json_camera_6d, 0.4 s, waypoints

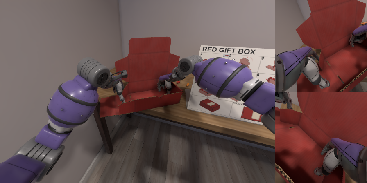R 146 5 583, -1 82 57, -47 -50 73, 34, tips 15 13 124, 15 80 126, 6 43 74, -10 40 66. L -71 15 500, 28 73 63, 11 63 -77, 51, tips 15 -2 124, 14 -93 125, 6 -44 74, -10 -40 66. Base. Head 6 34. Camera 350, 0 -83 -56
{"right": {"position": [0.146, 0.005, 0.583], "rotation": [-0.883, 0.263, -0.388, -0.468, -0.505, 0.725], "gripper": 0.034, "thumb": [0.015, 0.013, 0.124], "index": [0.015, 0.080, 0.126], "middle": [0.006, 0.043, 0.074], "ring": [-0.010, 0.040, 0.066]}, "left": {"position": [-0.071, 0.015, 0.500], "rotation": [0.955, -0.279, -0.097, 0.105, 0.629, -0.770], "gripper": 0.051, "thumb": [0.015, -0.002, 0.124], "index": [0.014, -0.093, 0.125], "middle": [0.006, -0.044, 0.074], "ring": [-0.010, -0.040, 0.066]}, "base": [0.000, 0.000, 0.000], "head": [0.099, 0.600]}

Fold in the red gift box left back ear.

{"right": {"position": [0.147, 0.013, 0.588], "rotation": [-0.884, 0.263, -0.386, -0.467, -0.501, 0.728], "gripper": 0.033, "thumb": [0.015, 0.014, 0.124], "index": [0.015, 0.081, 0.126], "middle": [0.006, 0.043, 0.074], "ring": [-0.010, 0.040, 0.066]}, "left": {"position": [-0.022, 0.015, 0.505], "rotation": [0.980, -0.194, -0.054, 0.095, 0.680, -0.727], "gripper": 0.050, "thumb": [0.015, -0.002, 0.124], "index": [0.016, -0.090, 0.125], "middle": [0.006, -0.044, 0.074], "ring": [-0.010, -0.040, 0.066]}, "base": [0.000, 0.000, 0.000], "head": [0.098, 0.600]}
